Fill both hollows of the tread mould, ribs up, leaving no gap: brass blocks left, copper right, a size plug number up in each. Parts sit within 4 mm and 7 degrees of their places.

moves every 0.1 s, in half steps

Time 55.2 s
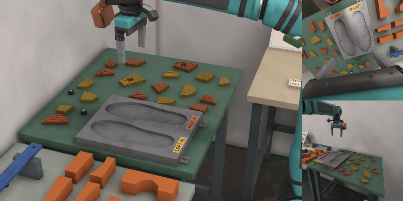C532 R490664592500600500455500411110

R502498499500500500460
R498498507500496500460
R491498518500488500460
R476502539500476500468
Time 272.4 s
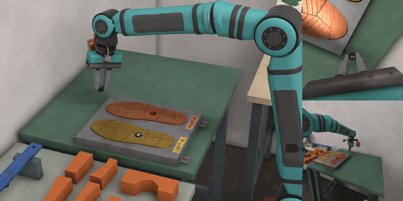C532 R462713626485599493412483455020

R624484426505416494500
R624488426505418494500
R624490426506418494500
R624494426506418494500
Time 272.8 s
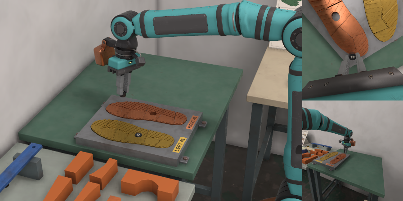C532 R482711614492599490442487420020

R622498427506418494500
R609504435507426496500
R594510446506438498500
R563522461504458499500
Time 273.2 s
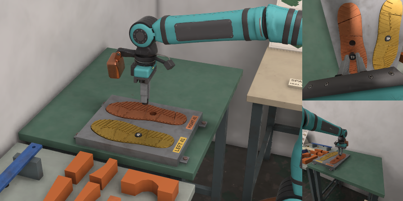C532 R501712603498600492481492402020

R537530478502476499500
R516532491
R508526498
R504514499
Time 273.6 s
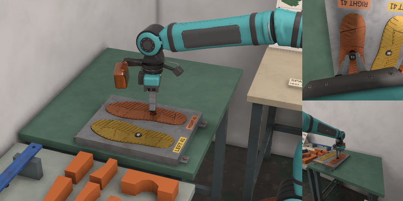C532 R505717600499600493491493401020

hold
hold
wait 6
R502500499
R502504499
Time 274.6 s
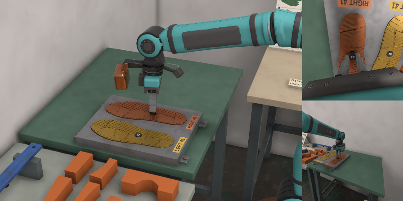C532 R505718600499600493491493401020

R502506499
R502508499
R502510499
R502510499
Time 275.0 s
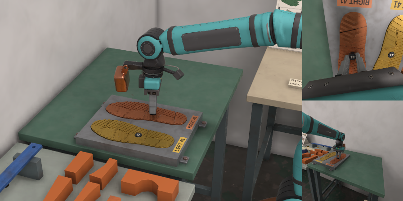C532 R505720600499600493491493401020

R502508499
hold
hold
hold
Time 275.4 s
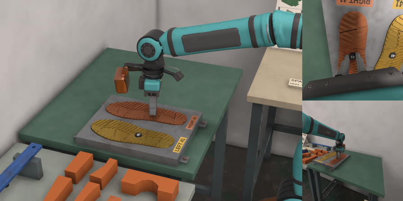C532 R505721600499600493491493401020

R502498499500500500510
R502498499500500500507
R502496499
R502490499
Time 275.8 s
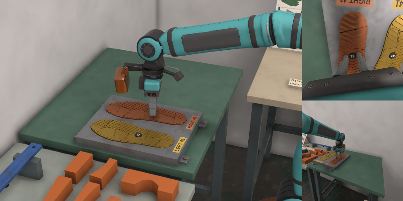C532 R505721600499600493491493401027

R502482499
R502470499
R504460499502500499500
R508438498
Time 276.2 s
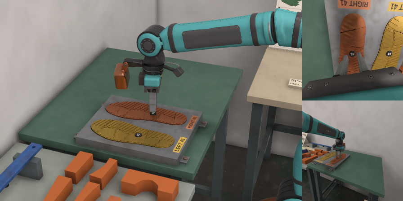C532 R506716600499600493491493401027

R515418495504500499540
R528394489506500500540
R545384484506500500540
R559394480506500500528
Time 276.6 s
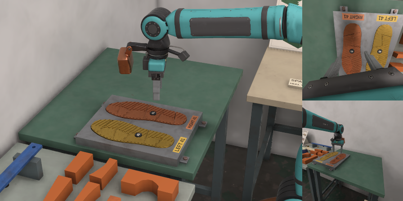C532 R509702599499600496491496400070

R564414478506500498500
R559444480506500498500
R551466482
R538484488
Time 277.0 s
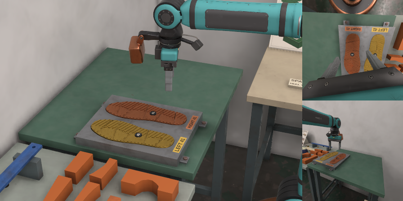C532 R519691595500600499491499400080

R529492491502500499500
hold
hold
hold
